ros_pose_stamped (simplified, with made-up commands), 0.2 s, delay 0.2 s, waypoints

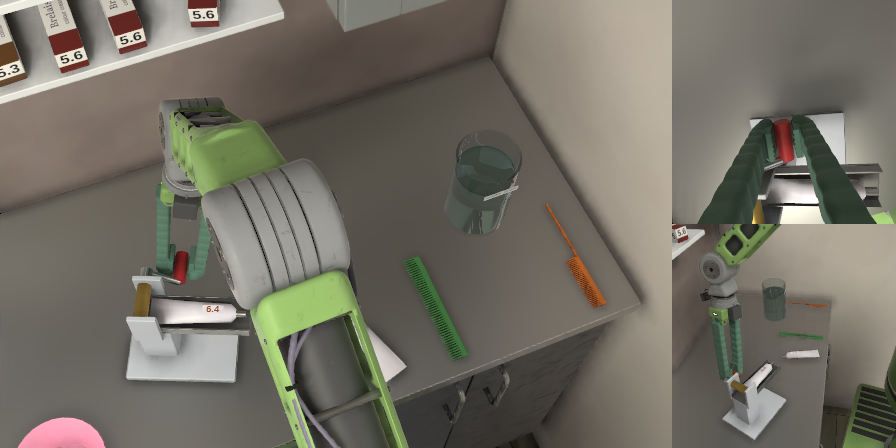R 276 -615 130, 18 5 -98, -97 20 -17, 18. Camera 174 50 1388, -10 -48 -87, -98 18 1
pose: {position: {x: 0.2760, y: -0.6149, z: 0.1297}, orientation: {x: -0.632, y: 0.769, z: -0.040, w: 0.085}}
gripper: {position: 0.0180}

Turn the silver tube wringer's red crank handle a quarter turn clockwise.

pose: {position: {x: 0.2680, y: -0.6126, z: 0.1587}, orientation: {x: -0.631, y: 0.769, z: -0.041, w: 0.087}}
gripper: {position: 0.0165}
